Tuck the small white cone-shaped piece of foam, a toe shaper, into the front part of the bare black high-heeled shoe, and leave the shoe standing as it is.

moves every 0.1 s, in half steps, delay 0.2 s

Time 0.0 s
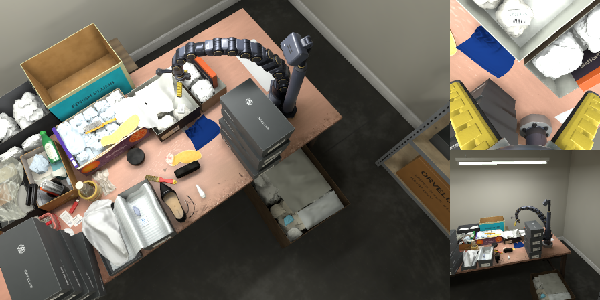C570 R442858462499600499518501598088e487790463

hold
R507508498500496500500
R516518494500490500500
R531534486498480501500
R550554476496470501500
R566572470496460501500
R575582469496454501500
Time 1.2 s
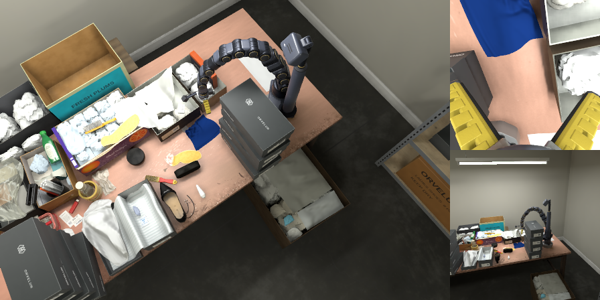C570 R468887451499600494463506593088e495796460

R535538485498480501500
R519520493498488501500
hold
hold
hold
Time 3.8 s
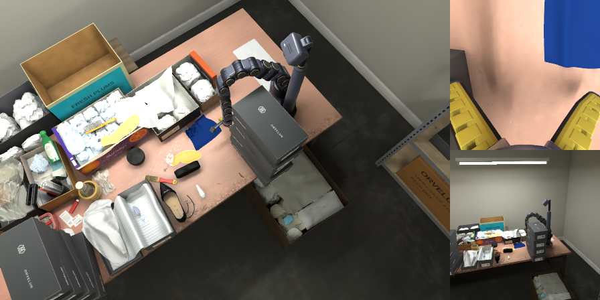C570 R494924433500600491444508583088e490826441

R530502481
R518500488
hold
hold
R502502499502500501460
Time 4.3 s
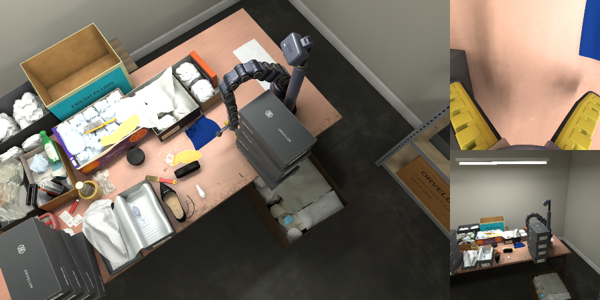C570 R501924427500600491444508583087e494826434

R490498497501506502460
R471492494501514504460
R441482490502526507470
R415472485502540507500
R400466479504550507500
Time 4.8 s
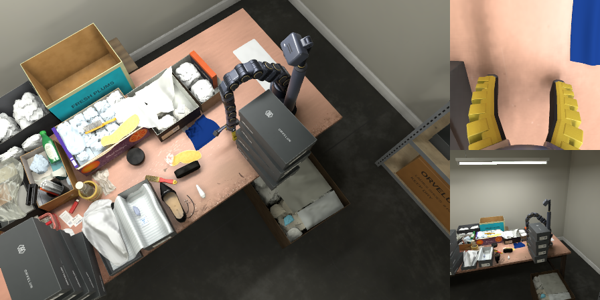C570 R496922426498600491451507587049e494825434

R400464473507556506500
R405466460507556504500
R415470448508554502500e501502444
R428476437506550500500e489512458
R438480431505550497500e477518469
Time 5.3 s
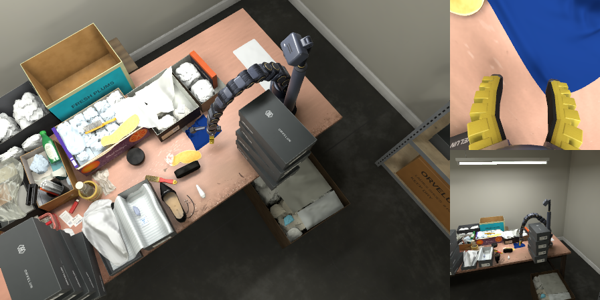C570 R470913418490600499497500600046e494819424

R451486422504548495500e466526472
R458490412502546494500e463532469
R465496408500542494500e464540463
R476500404496540493500e474548460
R489502397492538492500e484554452
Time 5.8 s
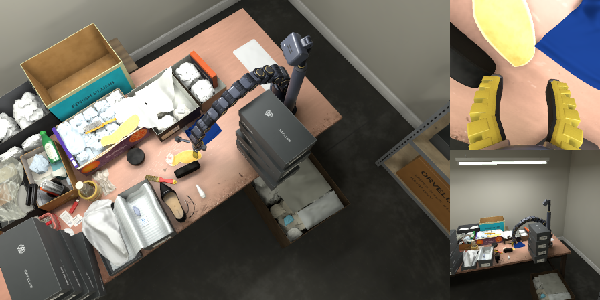C570 R456909396497600507540495591046e488824414

R499506390486538492500e497556449
R509512384477538494500
R519514391468536495500
R526512405463530498500
R525506432468522502500
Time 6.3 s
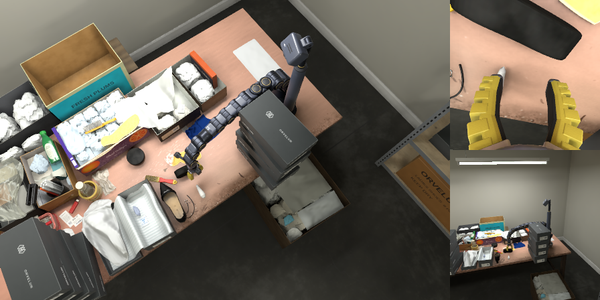C570 R455910366505600492570502571046e485839401

R515502459477514502500
R510502480487508501500
hold
hold
hold
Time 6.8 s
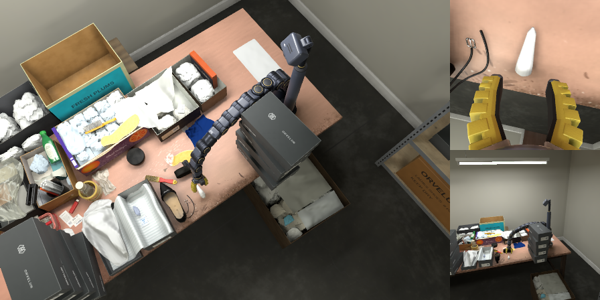C570 R460911353502596471581516557046e488840398

R500504500496500501500
R501508498490500499500
R504512495482500497500
R505518489476500496489
R506526485474502495500
R505532483474502495500
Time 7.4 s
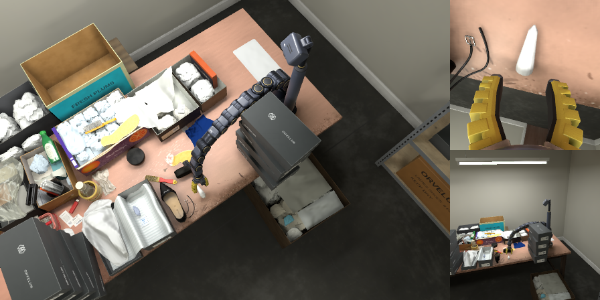C570 R460913352503593463581520556046e487840400

R505532481484500498500
R504530478492500500500
R506526479
R504520485500502500477
R504512493
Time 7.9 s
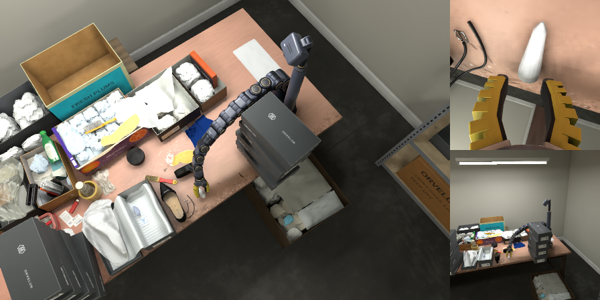C570 R462921347506585448582526551037e485849402

R504508499500500500500
hold
hold
hold
R494494498496502501500
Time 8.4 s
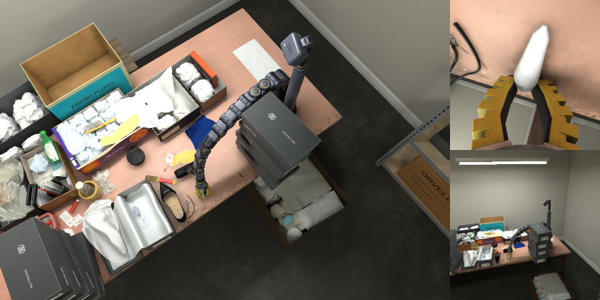C570 R463924345505585447582526551016e486852400

R486486498491504504500
R472470496486510506500
R460456495481514509500
R450448493475518510500
R446446492471520507500
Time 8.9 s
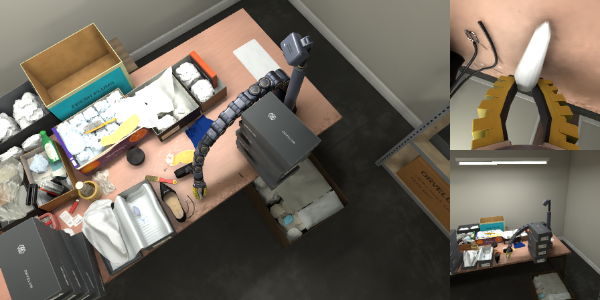C570 R459920345500580440584533544016e485851402

R445450489472520503500
R444456487473520501500e486504513
R446466483473520501500e490514506
R451476481472520503500
R453486475472520503500
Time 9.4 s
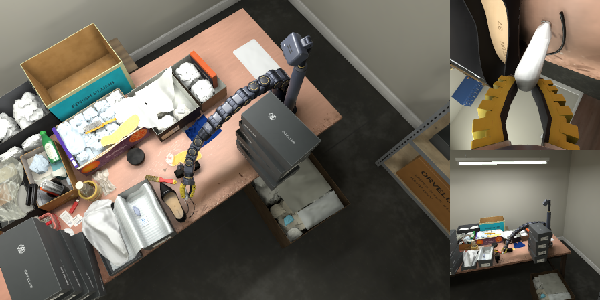C570 R444906341484562423588544518016e481847407

R454494471472520505500
R459502468474520505500
R464508472478518506500
R475508477482514505500
R486504484489508503500
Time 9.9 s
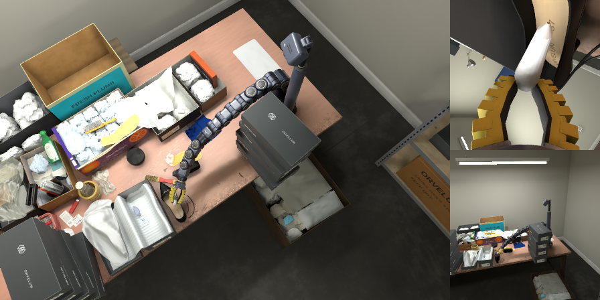C570 R431904334467540415587548489016e480860407

R494504492495504503500
hold
R500504500
hold
hold
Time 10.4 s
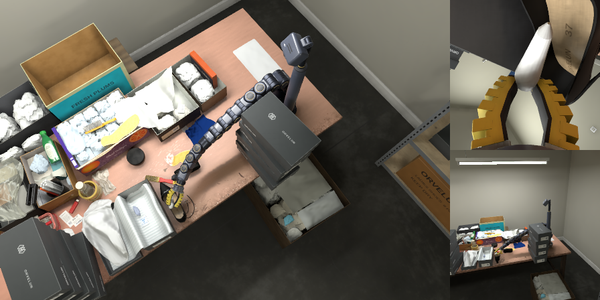C570 R429905331461533414585550481016e481870405

R498506508499500498500
R491512516499500496500
R485518525500500494500
R484522529500502494500
R482522528501504498500
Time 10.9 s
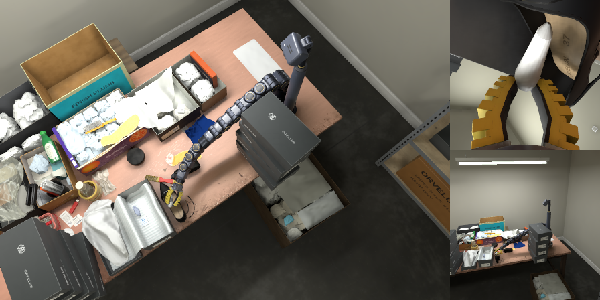C570 R427907334462534414586548481016e481871407

R483520524500504500500
R486516521499504502500
R489512516501504502500
R496508507
R499502502500502500500
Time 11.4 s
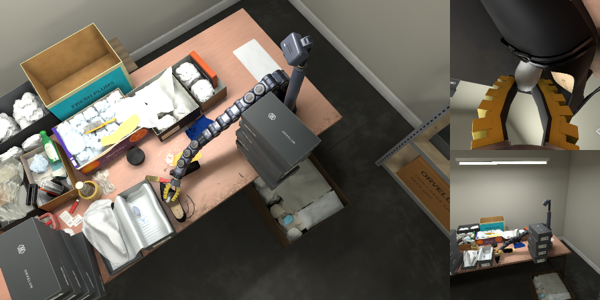C570 R423912341460534415586547478016e479876411

hold
hold
hold
hold
R498498501500500500511
R496496505
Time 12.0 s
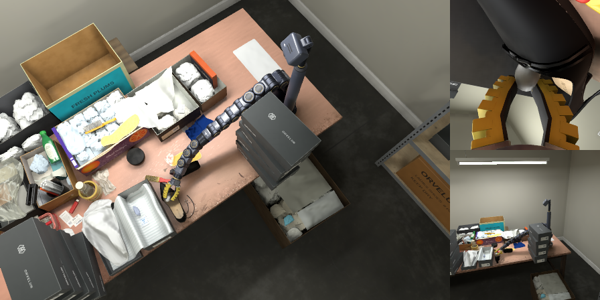C570 R423913341459535416585547477016e479876411

hold
R499496502
R504494507e498476499
R508490517e498454499
R514476526503500497500e500428500
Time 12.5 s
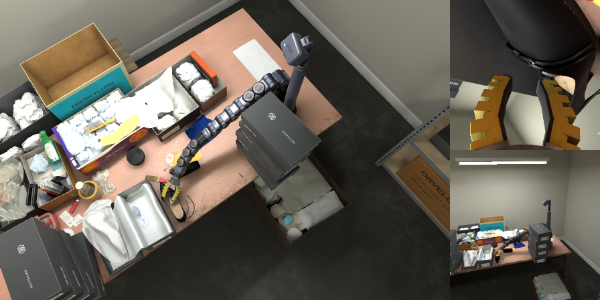C570 R423912342459535416585547477029e478875412

R521462531506500491524
R526452526508498486500
R527446522511498482500
R519456515510500486500
R511472511506500491500
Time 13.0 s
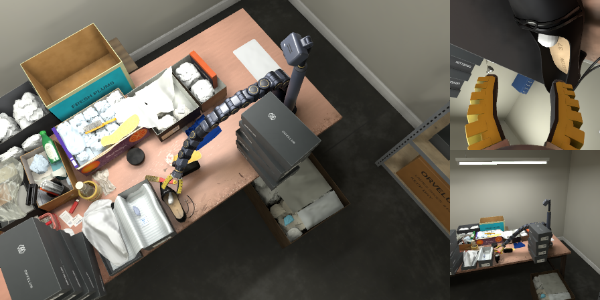C570 R427903349462541418589541479054e478855413

R507488506
R501494502501500498500
R500500500
hold
hold
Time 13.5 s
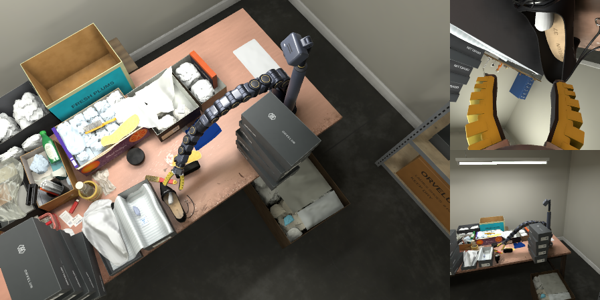C570 R430897351464547419591537481054e478844415

hold
R497484497498500501500
R491462495493498504500
R484430491488498507500
R478402490483498510500
R475382491480496513500
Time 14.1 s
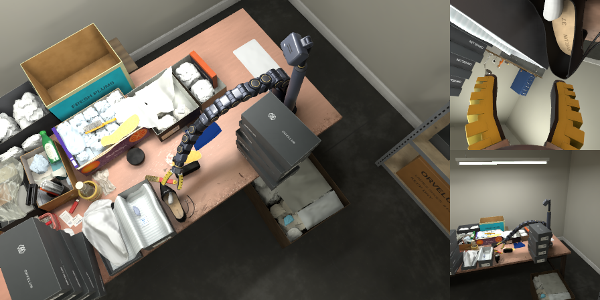C570 R428892350464543417590538480054e478842415

R474368495477496515500
R480362499477494515500
R485366502478494513500
R488364507479494515500
R493364511481494518500
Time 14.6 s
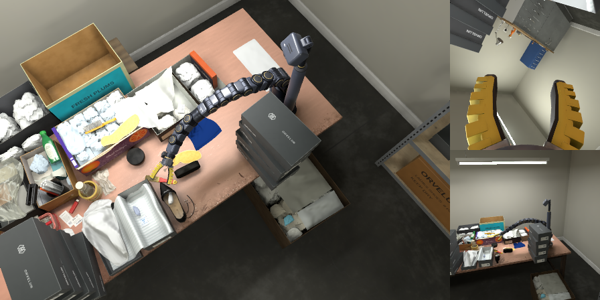C570 R423857349464521409586544476054e478829419

R500364515481494518500
R505364520481492516500
R510364524483492518500
R516368525483494518500
R521370529483492518500
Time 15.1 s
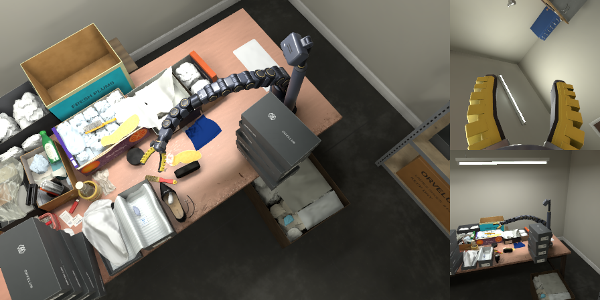C570 R422819353468499405581552472054e479814426

R527370530485492519500
R532372534486492519500
R540374536488490522500
R545376539488490522500
R551378541488492522500
